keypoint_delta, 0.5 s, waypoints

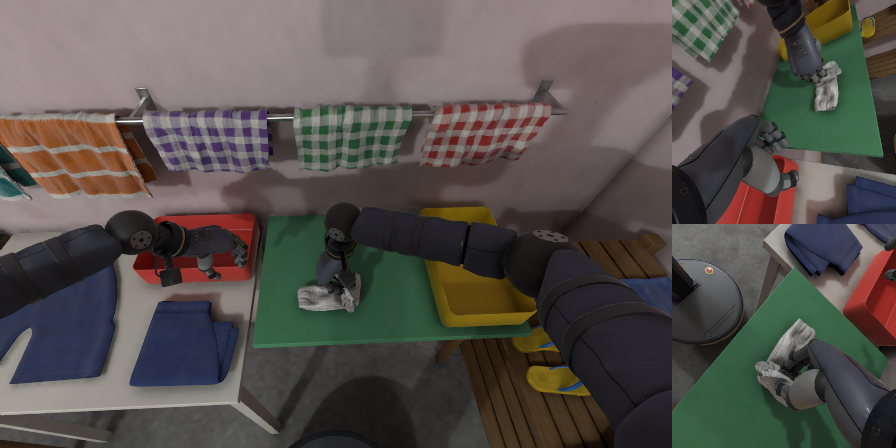R 30 651 350, 53 85 3, -85 53 -6, 3, tips 16 41 122, 20 59 125, 4 58 124, -13 55 122, -28 56 109. L -239 586 361, 0 100 0, -79 0 -61, 38, tips 15 -21 124, 21 -74 125, 4 -73 125, -13 -74 121, -28 -75 109. Base. Head 0 50. Camera 1529, 0 77 64, 100 0 0

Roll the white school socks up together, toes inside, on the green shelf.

R468518492518484510529483509t501512495i500491497m500496498r500500500l500500500 L500499500504500503497500497t500500500i500500500m500500500r500500500 B500500500 E501500
